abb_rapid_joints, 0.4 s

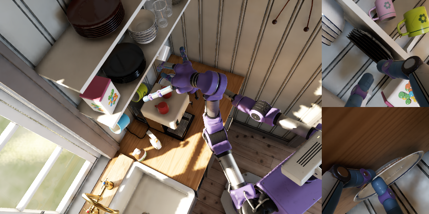R joints 65 -12 21 32 -50 -20, 938 10 958, 63 41 -66, 55 36 75, 0, tips 0 -12 176, 132 0 169, 0 4 175, -134 0 167. L joints 92 -15 83 20 -140 58, 691 225 1654, 86 32 -38, -36 -14 -92, 15, tips 0 17 179, 144 0 159, 0 -17 178, -146 0 157. Camera 133 460 2530, 43 -13 -89, -57 -81 -15
T_ROB_R: MoveAbsJ [64.8,-12.1,21.3,32.3,-49.9,-20.3], vmax, fine, tool0;
T_ROB_R: g_MoveTo 0.0;
T_ROB_R: Set_thumb [0.0,-12.3,176.3];
T_ROB_R: Set_index [131.8,0.0,169.0];
T_ROB_R: Set_middle [0.2,4.2,175.4];
T_ROB_R: Set_ring [-133.8,0.0,167.3];
T_ROB_L: MoveAbsJ [92.1,-15.3,83.3,19.5,-140.4,57.7], vmax, fine, tool0;
T_ROB_L: g_MoveTo 14.6;
T_ROB_L: Set_thumb [0.0,17.0,178.5];
T_ROB_L: Set_index [144.3,0.0,159.2];
T_ROB_L: Set_middle [0.3,-17.2,178.4];
T_ROB_L: Set_ring [-145.8,0.0,157.4];

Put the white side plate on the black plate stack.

T_ROB_R: MoveAbsJ [61.5,-12.1,26.9,33.0,-50.6,-20.5], vmax, fine, tool0;
T_ROB_R: Set_thumb [0.0,6.1,163.9];
T_ROB_R: Set_index [125.5,0.0,173.3];
T_ROB_R: Set_middle [0.3,-20.5,156.7];
T_ROB_R: Set_ring [-120.5,0.0,175.6];
T_ROB_L: g_MoveTo 14.9;
T_ROB_L: Set_thumb [0.0,16.5,178.0];
T_ROB_L: Set_index [146.9,0.0,156.6];
T_ROB_L: Set_middle [0.3,-17.4,178.6];
T_ROB_L: Set_ring [-145.4,0.0,157.8];
